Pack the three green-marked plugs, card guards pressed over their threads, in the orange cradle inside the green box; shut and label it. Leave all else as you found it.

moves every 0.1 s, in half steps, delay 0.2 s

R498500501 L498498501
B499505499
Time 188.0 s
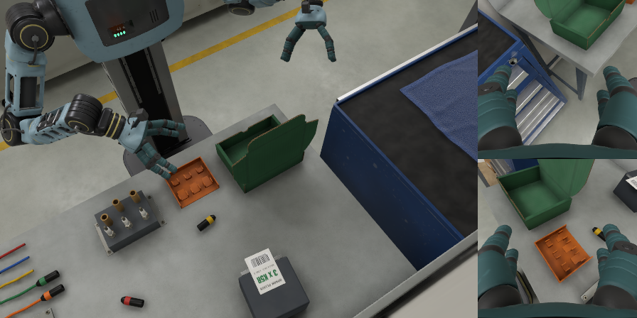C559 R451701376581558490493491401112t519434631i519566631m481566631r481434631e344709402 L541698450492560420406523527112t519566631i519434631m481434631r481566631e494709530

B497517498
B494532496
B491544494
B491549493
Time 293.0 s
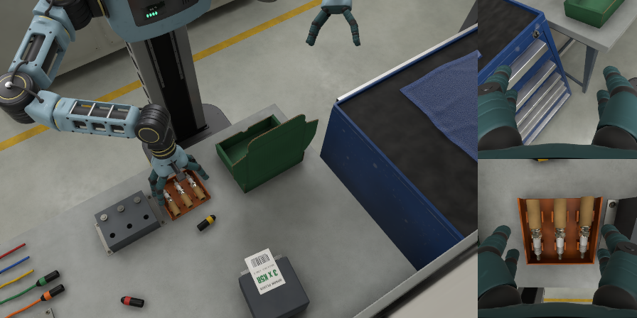C559 R452723363511598483416500446112t519434630i519562631m481565630r481437631e371662389 L560698465490560421407523529112t519566631i519434631m481434631r481566631e515709546

R498520501m500504499
hold
hold
hold
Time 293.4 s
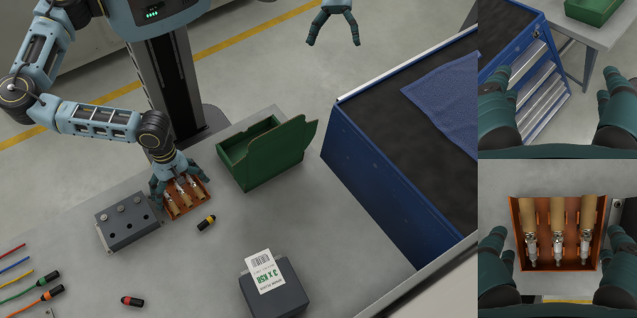C559 R451728363511598483416500446112t519430628i519570628m481570628r481430628e371664389 L560698465490560421407523529112t519566631i519434631m481434631r481566631e515709546

hold
Rt500510503i500489503m500494503r500511503
hold
Rt500508502m500494502
Rt500505502i500491503m500494502r500508503
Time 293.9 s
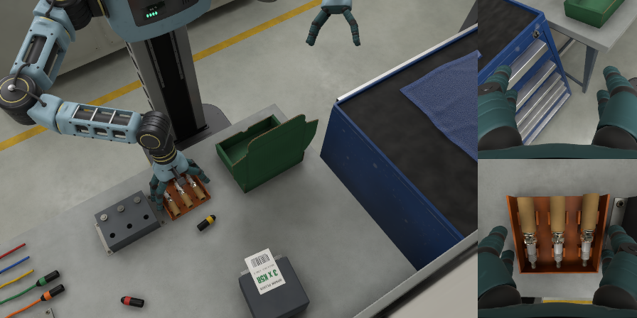C559 R451728363511598483416500446112t519432629i519569629m481570629r481431629e371664389 L560698465490560421407523529112t519566631i519434631m481434631r481566631e515709546

Rt500512503i500480505m500483505r500518505
Rt500519504i500469505m500472506r500529505
R498494500t500520504i500467505m500470506r500531505
R498486500m500471506
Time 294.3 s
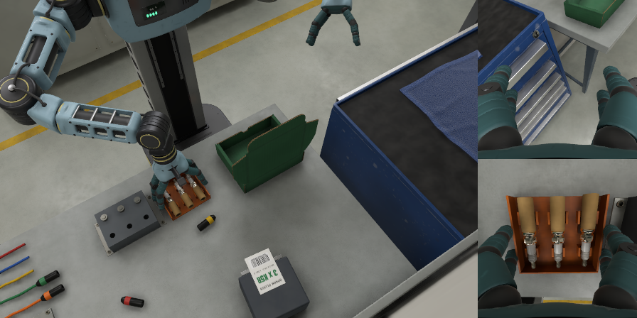C559 R451728363511598483416500446111t519437631i519565630m481567630r481436631e371664389 L560698465490560421407523529112t519566631i519434631m481434631r481566631e515709546

R500462500
R500428502i500468505
R512410509
R532412520
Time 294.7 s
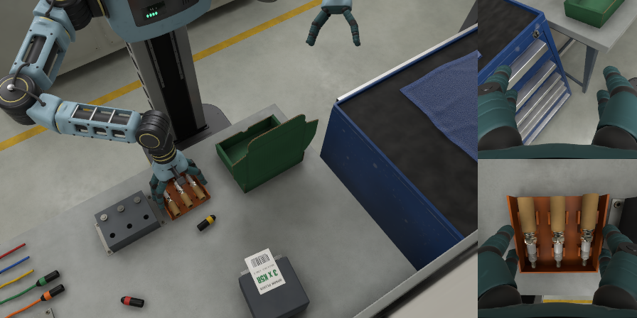C559 R451726363511598483416500446110t519438631i519564630m481566630r481437631e371663389 L560698465490560421407523529112t519566631i519434631m481434631r481566631e515709546

R560438534
R587466547500502500500e582484487
R605488557
R614496562
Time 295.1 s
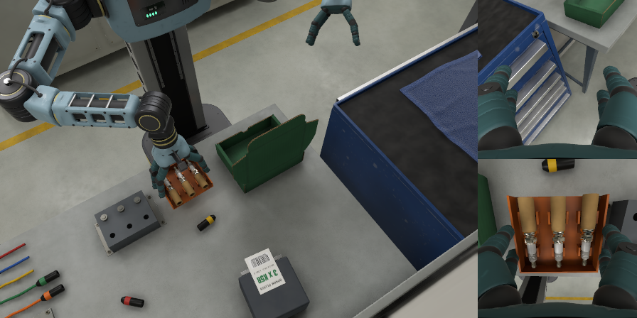C559 R454714364511598483416500446110t519438631i519564630m481566630r481437631e374659388 L560698465490560421407523529112t519566631i519434631m481434631r481566631e515709546

R616498564
R616500564499502498500
R616500564
R614500564499502498500
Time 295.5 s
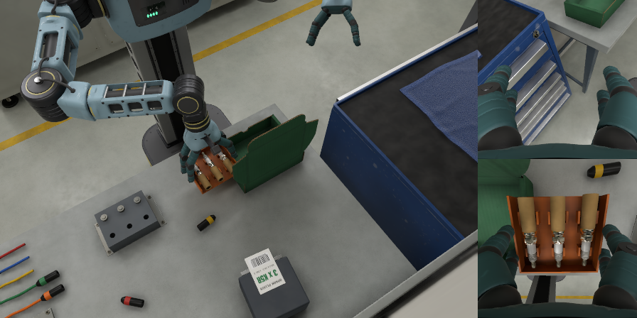C559 R475711375510598483415499447110t519438631i519564630m481566630r481437631e393658387 L560698465490560421407523529112t519566631i519434631m481434631r481566631e515709546

R607500560500502498500
R592498552
R565498537
R534498521499500498500
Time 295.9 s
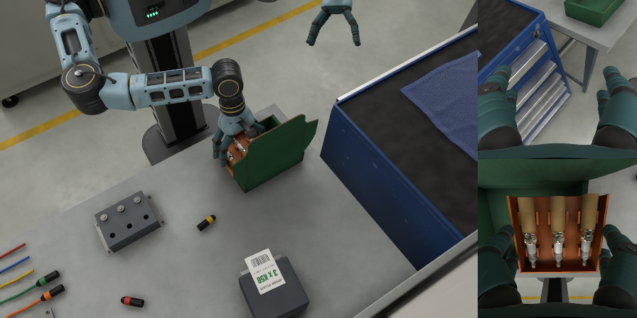C559 R495712385510598483414499448110t519438631i519564630m481566630r481437631e412658392 L560699465490560421407523529112t519566631i519434631m481434631r481566631e515709546

hold
hold
hold
hold
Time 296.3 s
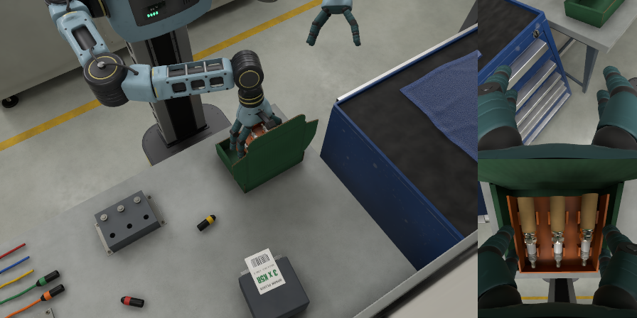C559 R503712390510598482414500449110t519438631i519564630m481566630r481437631e421658396 L560699465490560421407523529112t519566631i519434631m481434631r481566631e515709546

R499512498
R499530496500498500500
R499552498
R498562500
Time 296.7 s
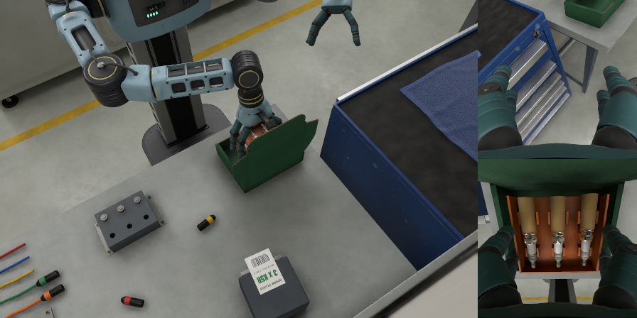C559 R504712390511598482414500449110t519438631i519564630m481566630r481437631e421659396 L560699465490560421407523529112t519566631i519434631m481434631r481566631e515709546

R496560501
R498548501
R498534501
R498520501
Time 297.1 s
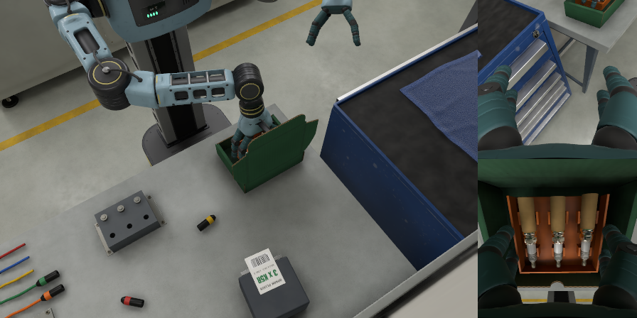C559 R504722389510598483415500448110t519438631i519564630m481566630r481437631e421663397 L560699465490560421407523529112t519566631i519434631m481434631r481566631e515709546

hold
hold
hold
R498500501t500514503i500475505m500478506r500522504
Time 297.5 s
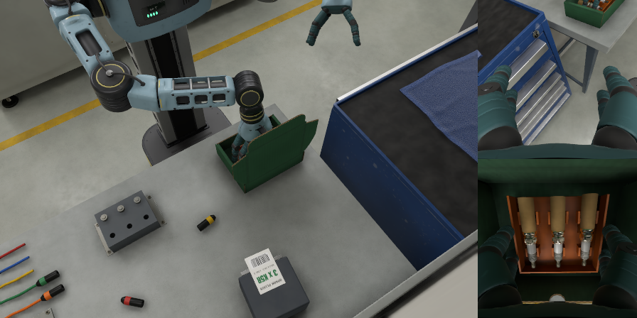C559 R504727389510598483415500448110t519438631i519564630m481566630r481437631e422665398 L560699465490560421407523529112t519566631i519434631m481434631r481566631e515709546

Rt500505501i500492502m500493502r500507502
Rt500499500i500501500m500501500r500499500
Rt500497500i500503500m500503499r500497500
Rt500495500i500504499m500504498r500495499
Rt500490497i500507497m500507496r500492497
Rt500493497i500505498m500505497r500494497
R496498499i500503499m500500499
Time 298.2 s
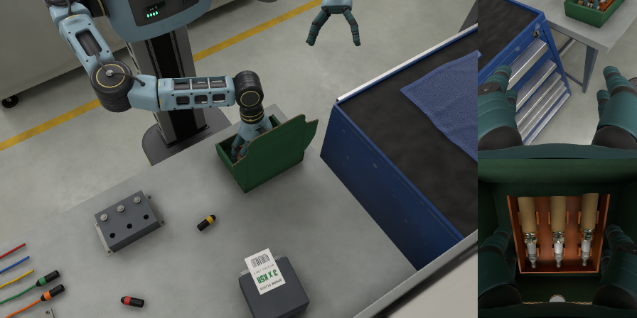C559 R504727389511598482415500448112t519433630i519569629m481571629r481432630e422665398 L560698465490560421407523529112t519566631i519434631m481434631r481566631e515709546

Rt500500499m500498501r500499499
hold
R498496501i500499500
R498482501
R498464501
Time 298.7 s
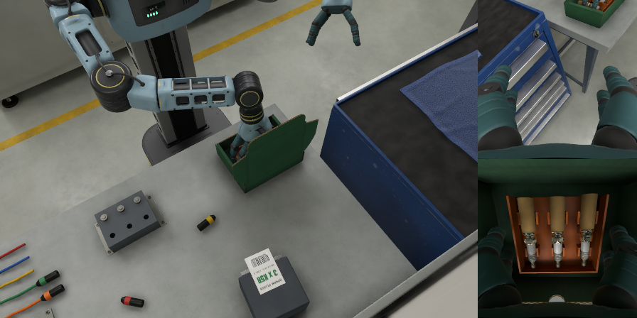C559 R504727389511598482415500448112t519428628i519573628m481573627r481428628e421665398 L560698465490560421407523529112t519566631i519434631m481434631r481566631e515709546

R498442501
R493430502498500500500
R481424510493496494500
R465426516484492490500
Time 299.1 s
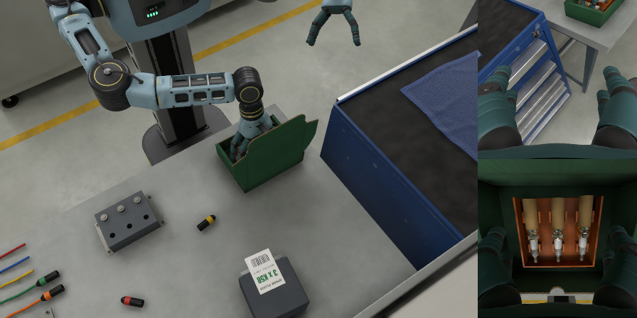C559 R504722389511598482415500448112t519428628i519572628m481572628r481428628e421663397 L560699465490560421407523529112t519566631i519434631m481434631r481566631e515709546

R448428526477486484500
R438434532472482481500
R438444532472482481500
R448454528477486484500
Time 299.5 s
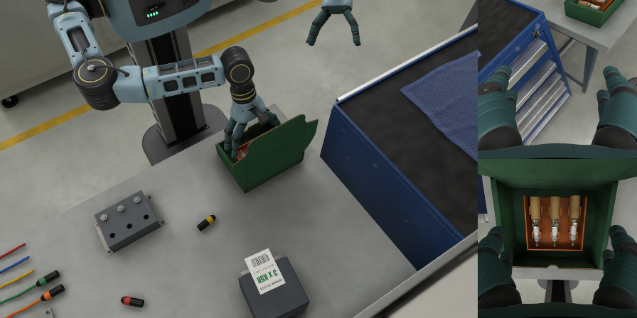C559 R501711391515596477416500445112t519428628i519572628m481572628r481428628e414657393 L560699465489560421407522529112t519566631i519434631m481434631r481566631e515709546

R467472518486490490500
R483486510
hold
hold
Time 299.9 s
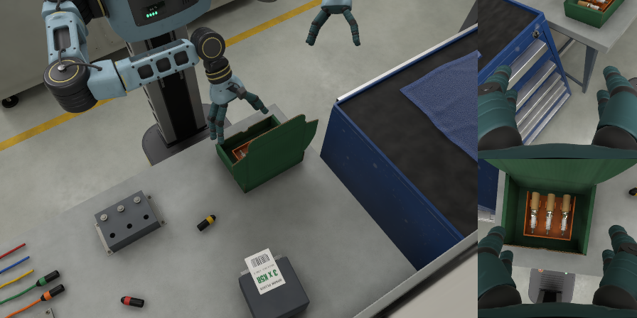C559 R491701396529589464422500437112t519428628i519572628m481572628r481428628e403653389 L560698465490560421407523529112t519566631i519434631m481434631r481566631e515709546

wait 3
Rt500501501i500499501m500498501r500502501
Rt500504502i500496502m500496502r500504502
Rt500505503i500495503m500494503r500505503
Rt500504503r500505503
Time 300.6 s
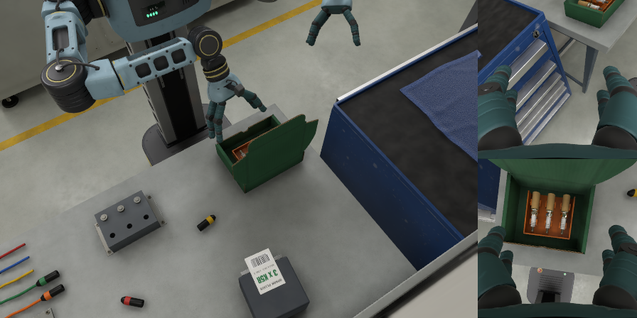C559 R491701396530588464423500436112t519428628i519572628m481572628r481428628e403653389 L560698465490560421407523529112t519566631i519434631m481434631r481566631e515709546

Ri500497502r500503502
hold
Rt500501500
hold
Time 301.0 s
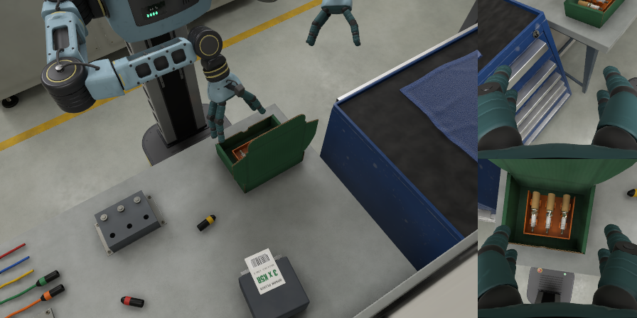C559 R491701396530588464423500436112t519433631i519567631m481567631r481434631e403653389 L560698465490560421407523529112t519566631i519434631m481434631r481566631e515709546

R501488496499500498500t500505500i500495500m500494501r500505500 Lt500495500i500505500m500505500r500495500
R507468487495500497500
R516440477493498494500t500504500m500495500r500505500 Lt500495500i500505500m500505500r500495500
R524416469490496491500t500504500i500496500m500496500r500504500 Lt500495500i500505500m500505500r500495500
R530402464488496489500t500504500i500496500m500496500r500504500 Lt500495500i500505500m500505500r500495500
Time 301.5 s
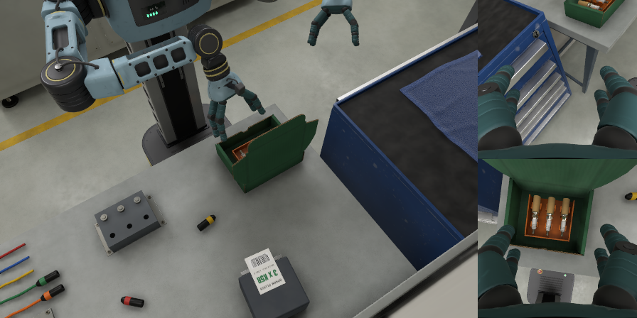C559 R492698395531588463423500436107t519438631i519562632m481561632r481438631e403652389 L560698465490560421407523529107t519561631i519438631m481438631r481562631e515709546

R532394463487496486500t500504500i500496500m500496500r500504500 Lt500496500i500504500m500504500r500496500
R533394461487496486500t500504500i500496500m500496500r500504500 Lt500496500i500504500m500504500r500496500
R533392461484496488500t500504500i500496500m500496500r500504500 Lt500496500i500504500m500504500r500496500
R533392461484496488500t500504500m500496500r500504500 Lt500496500i500504500m500504500r500496500
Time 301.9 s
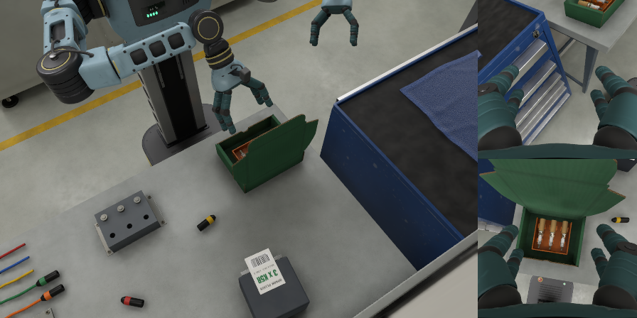C559 R497682389537583458424500435098t519443632i519557632m481557632r481443631e404646390 L560698465490560421407523529096t519556631i519444631m481444631r481556631e515709546

R533394459486496488500t500504500i500497500m500496500r500504500 Lt500496500i500504500m500504500r500496500
R533406459488496489500t500504500i500497500m500496500r500504500 Lt500496500i500504500m500504500r500496500
R530428454t500504500i500497500m500496500r500504500 Lt500496500i500504500m500504500r500496500
R522454462t500504500i500497500m500496500r500504500 Lt500496500i500504500m500504500r500496500
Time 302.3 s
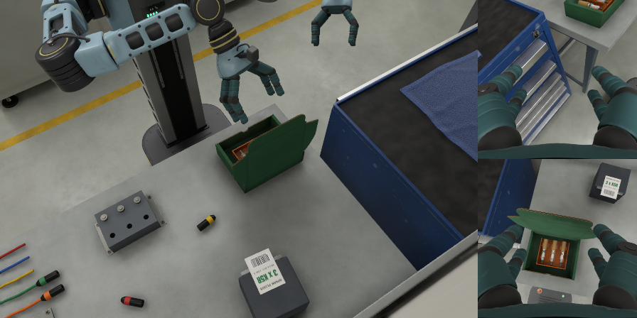C559 R504663381543577453426500433089t519449632i519553632m481552631r481448631e407639391 L560698465490560421407523529086t519551631i519448631m481448631r481552631e515709546

R512478476t500504500i500497500m500496500r500504500 Lt500495500i500504500m500504500r500496500
R502490490t500504500i500497500m500496500r500504500 Lt500495500i500504500m500504500r500496500
Rt500504500i500497500m500496500r500504500 Lt500495500i500504500m500504500r500496500
Rt500504500i500496500m500496500r500504500 Lt500495500i500504500m500504500r500496500
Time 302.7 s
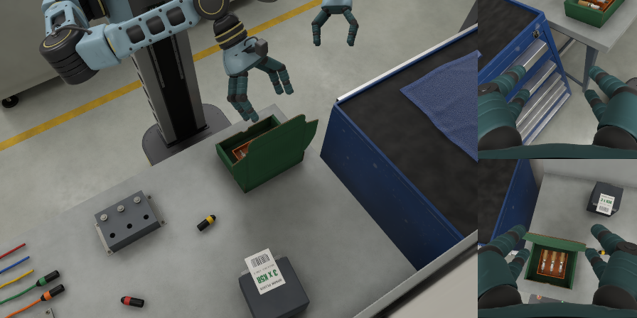C559 R508656376545575451427500432081t519453631i519550632m481548631r481452631e410636393 L560699465490560421407523529076t519545631i519453631m481453631r481547631e515709546

Rt500504500m500496500r500504500 Lt500495500i500504500m500504500r500496500
R498500501t500504500i500496500m500496500r500504500 Lt500495500i500505500m500505500r500495500
Rt500504500i500496500m500496500r500504500 Lt500495500i500505500m500505500r500495500
Rt500504500i500496500m500496500r500504500 L496498501t500495500i500505500m500505500r500495500
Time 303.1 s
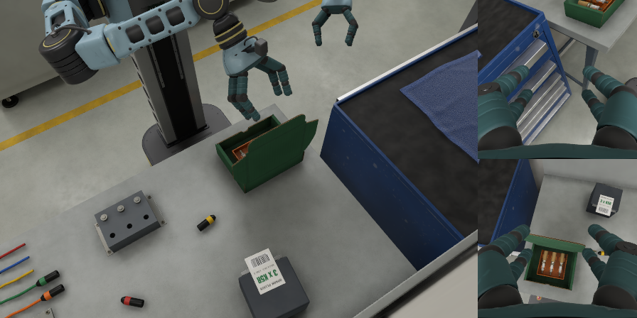C559 R508656375545575451427500432072t519458631i519547632m481543631r481456631e410636393 L560698465490560421407523529066t519539631i519457631m481457631r481543631e515709546

R498500501t500504500i500496500m500496500r500504500 Lt500495500i500505500m500505500r500495500
Rt500505500i500496500m500496500r500505500 Lt500495500i500505500m500505500r500495500
Rt500505500i500496500m500495500r500505500 L496498501t500495500i500505500m500505500r500495500
Rt500505500i500496500m500495500r500505500 Lt500495500i500505500m500505500r500495500
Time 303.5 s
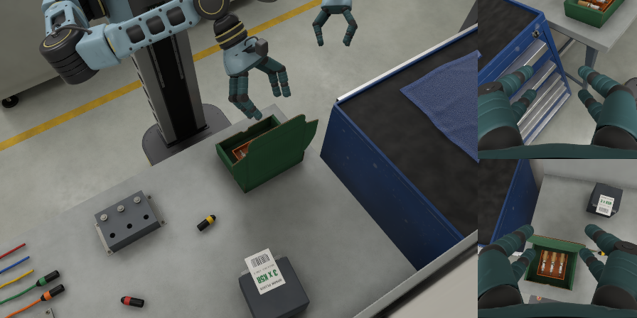C559 R508656375545575451427500432063t519463631i519542632m481539631r481461631e410636393 L560698465490560421407523529054t519533631i519463631m481463631r481537631e515709546

Rt500505500i500496500m500495500r500505500 Lt500495500i500505500m500505500r500495500
Rt500505500i500495500m500495500r500505500 Lt500495500i500505500m500505500r500495500
Rt500506500i500495500m500495500r500505500 Lt500495500i500505500m500505500r500495500
Rt500506500i500495500m500495500r500505500 Lt500494500i500505500m500505500r500495500
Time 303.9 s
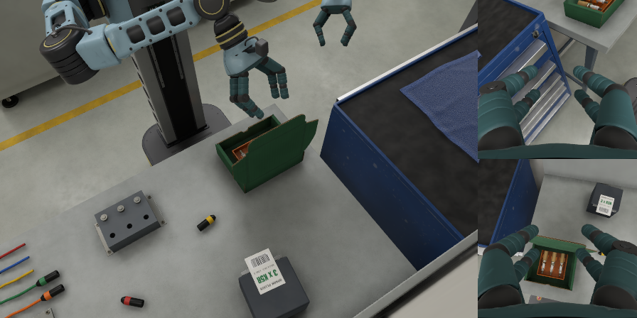C559 R508656375545575451426500432053t519469632i519538632m481534631r481466631e410636393 L560698465490560421407523529044t519527631i519467631m481467631r481533631e515709546

Rt500506500i500495500m500494500r500505500 Lt500494500i500506500m500506500r500494500
Rt500506500i500495500m500494500r500506500 Lt500494500i500506500m500506500r500494500
Rt500506500i500495500m500494500r500506500 L497496497500500502500t500494500i500506500m500506500r500494500
Rt500506500i500494500m500494500r500506500 L492492484497502505500t500494500i500506500m500506500r500494500
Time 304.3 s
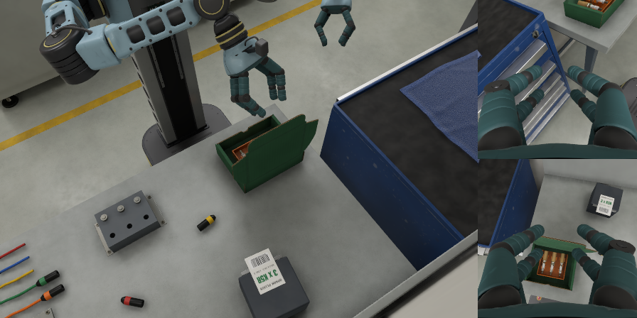C559 R508656375545575451426500432039t519477632i519532632m481528632r481472631e410636393 L560698465490560421407523529029t519520631i519474631m481474631r481526631e515709546

Rt500506500i500494500m500494500r500506500 L483486461493506513500t500494500i500506500m500506500r500494500
Rt500506500i500494500m500494500r500506500 L471476435488510522500t500494500i500506500m500506500r500494500
Rt500506500i500494500m500494500r500506500 L458466411485516533500t500494500i500506500m500506500r500494500
Rt500506500i500494500m500494500r500506500 L445454389487520542500t500494500i500506500m500506500r500494500
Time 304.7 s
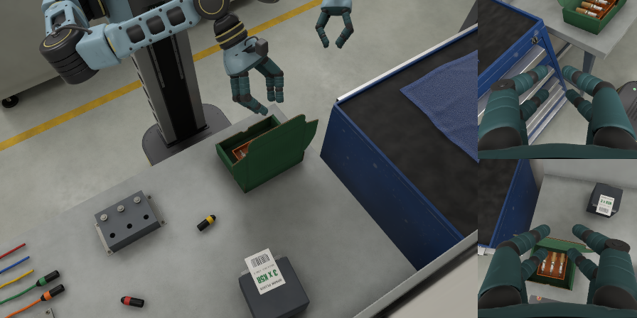C559 R508656376545575451426500432025t519484632i519526632m481521632r481479631e410636393 L558697461485557420407519531015t519512631i519481631m481481631r481519631e516709545

Rt500506500i500494500m500494500r500506500 L432442378491524551500t500495500i500506500m500506500r500494500
Rt500506500i500494500m500494500r500506500 L419434370499526555500i500506500m500506500r500494500
Rt500505500i500494500m500494500r500506500 L410428372508528560500i500506500m500506500r500494500e576464404
Ri500494500m500494500r500506500 L408428380518526560500i500506500m500506500r500494500e578448404
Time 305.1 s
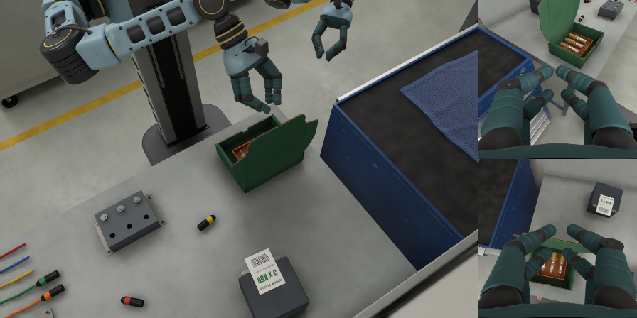C559 R508656375545575451426500432011t519492632i519519632m481514632r481486631e410636393 L548689442462546420409497541001t519505631i519488631m481488631r481512631e526708535

Ri500494499m500494499r500506499 L412434391531522559500t500499499i500502499m500502499r500498499e576432412
Ri500494499m500495499r500506499 L423442404544514556500t500496498i500506497m500505498r500495498e573418421
Ri500494500m500496500r500504500 L440452419555506553500i500506497e567406430
Ri500495500m500497500 L464462431562494549500e561398445
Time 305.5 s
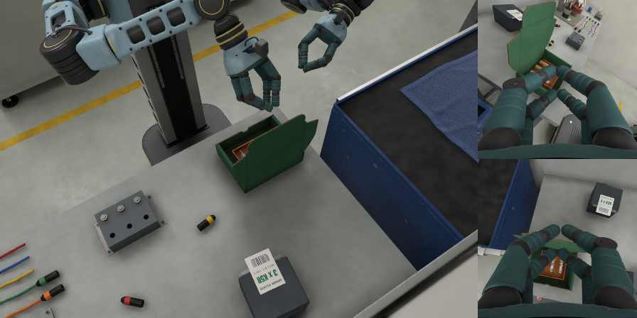C559 R508656375545575451426500432000t519496632i519512631m481507631r481493631e410636394 L533678421436537433423462552000t519505631i519491632m481493631r481507631e539700519

Ri500495500 L492472442565482543500m500504498r500496498e551396459
Rt500502498i500497498m500496498r500504498 L518478453566470539500e544396474
Ri500497498m500495498r500505498 L542480463563462536500e534402486
Rt500503498i500497498 L563480472558456533500e527408499
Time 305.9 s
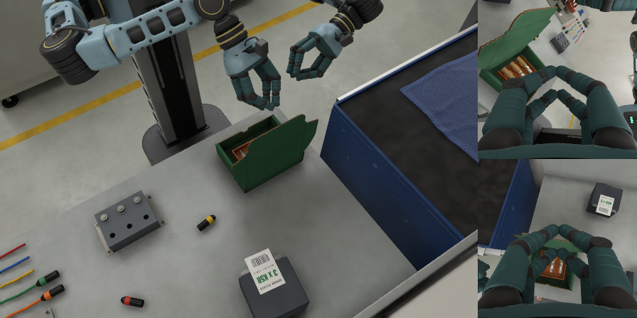C559 R508656375545575451426500432000t519495632i519508632m481507632r481493632e410636394 L527672410427540445438427529000t519504631i519492631m481494631r481506631e550683509

Rt500504499i500494498m500493497r500507497 L575480482550454529500e520418503
Rt500504499 L577480490543454527500i500505498e515430508
L573482498533458523500e510446511
Ri500495498m500494497r500506497 L562484501524466518500e506460510
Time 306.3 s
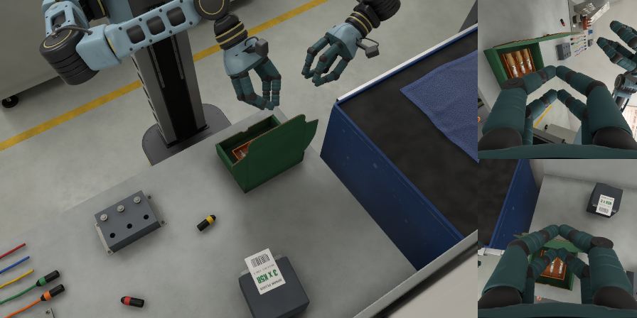C559 R508656375545575451426500432000t519496631i519508631m481506632r481494632e410636393 L538669405432545442452413488000t519504631i519492631m481494631r481506631e555667507

Rt500503498i500496498 L545488503516474512500t500497499e504472507
L526492502508484508500e503480505
Ri500495498 Le502488500
Lt500498498
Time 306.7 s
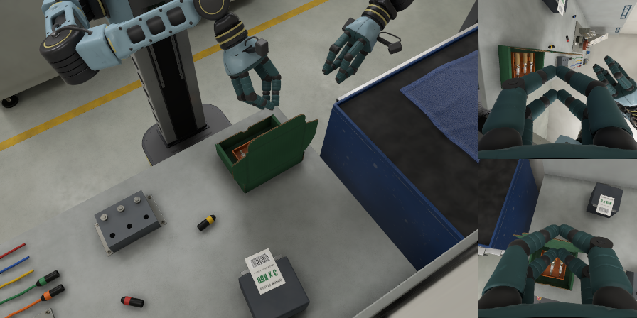C559 R508656375545575451426500432000t519496631i519508631m481506632r481494632e410636393 L548667405439547437466412467000t519504631i519492631m481494631r481506631e556659510

hold
Li500504498
Rr500505497
Rm500495497 Lm500503498
Ri500496498 Lr500497498
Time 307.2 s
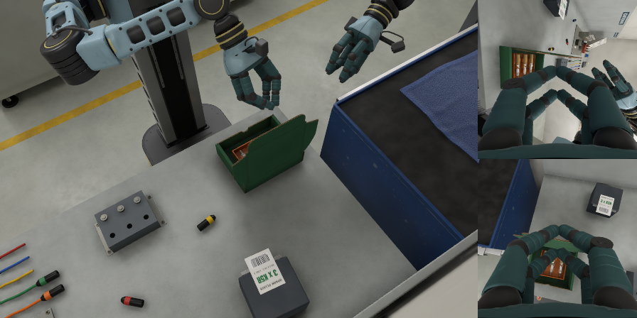C559 R508656375545575451426500432000t519496631i519508631m481506631r481494631e410636394 L549666404439547436468412466000t519505630i519492631m481494631r481506631e557658510

R496502501 L496500501
R496514501t500502499m500495498r500505498e500514498 L496512501e500518494
R496532501e500530498 L498530501r500497499e500534494
R498550501e500544498 L498548501e499548496
R498556501m500495498e500550498 L498556500e499550496
R498546501e500546500 L498546500t500498499e499544496
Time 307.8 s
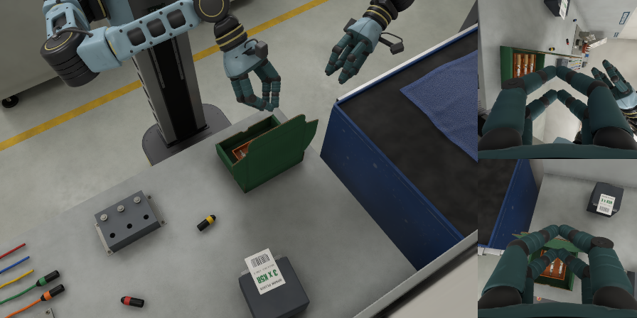C559 R508658376545575451426500432000t519495631i519508631m481506631r481494631e410638393 L549669405439547436468412466000t519505630i519492631m481493630r481507630e556660510

R496542501r500504498e500546500 L496542501i500503498e499544496
R496538501m500496498e501544502 L495536503e499542496
R496528501e503538503 L495528503e500540494
L498514501
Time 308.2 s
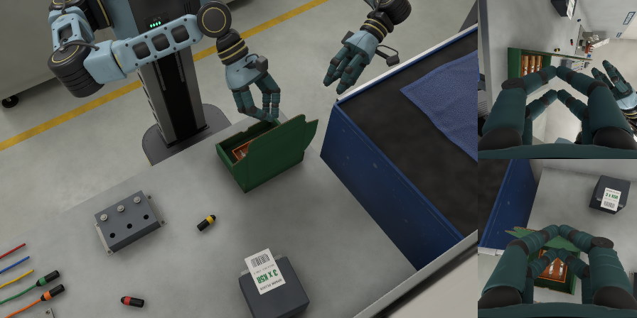C559 R508667376545575451427500432000t519495631i519508631m481506631r481494631e410646393 L550677404439547436468411466000t519505630i519492631m481493630r481507630e556668510

hold
hold
R498502500
R503512495499500498500
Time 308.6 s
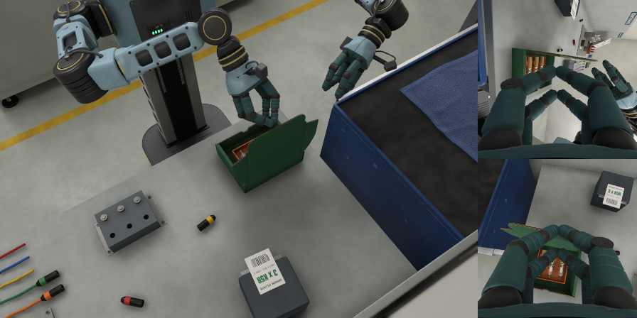C559 R508671375545575451426500432000t519495631i519508631m481506631r481494631e410650393 L550681404439547436468411466000t519505630i519492630m481493630r481507630e556673510

R509524488i500497498
R513530483t500502499
R513532483
R512528484
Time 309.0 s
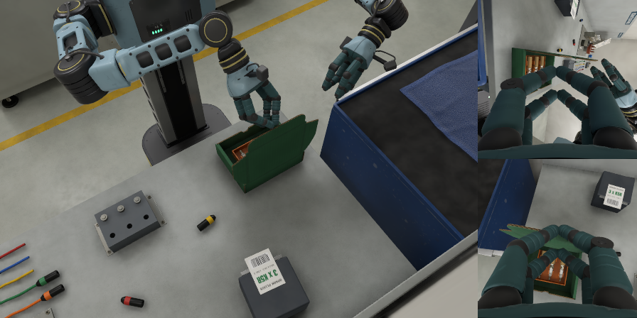C559 R509672375545574451426500432000t519495631i519508631m481506631r481494631e410651393 L549681405439547436468411466000t519505630i519492630m481493630r481507630e556673510

R509524490497498497500
R503516497488500491500
R495510503480500483500t500503498i500494498m500494497r500506497
R492510508473500475500t500506497i500489496m500489495r500512495
